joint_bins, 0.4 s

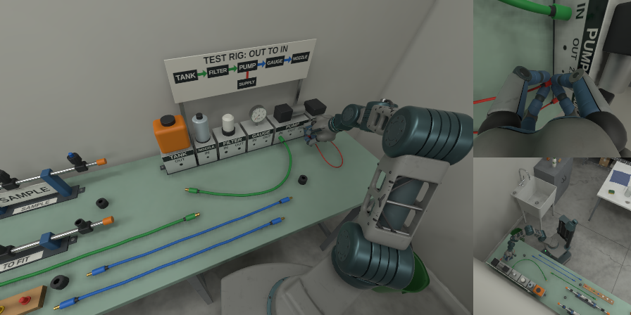R joints 61 -40 23 103 -25 21 22, 665 -208 67, 60 18 -78, 74 -51 45, 10, tips 0 -19 157, 10 0 155, 0 10 154, -19 0 157. Torso joints 504. Base. Head -4 47. Camera 19 158 636, 68 -5 -73, -7 -100 0

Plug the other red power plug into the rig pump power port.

128 128 129 128 128 127 129 0 128 132 125 123 128 124 128 123 124 133 127 124 128 128 128 128 128 128
